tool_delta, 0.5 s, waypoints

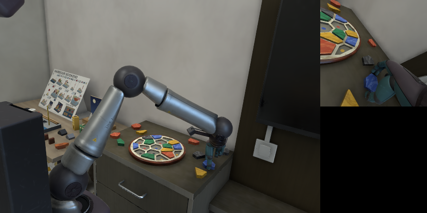R 237 529 867, 0 100 0, 19 0 98, 57, tips 15 11 124, 24 83 125, 6 83 125, -10 41 66, -21 39 60. Base. Camera 548, 2 32 95, 100 -6 0

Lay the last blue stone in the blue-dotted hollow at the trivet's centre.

R499499501500500500491t500505500i500496500m500496500r500500500l500500500 B500500500
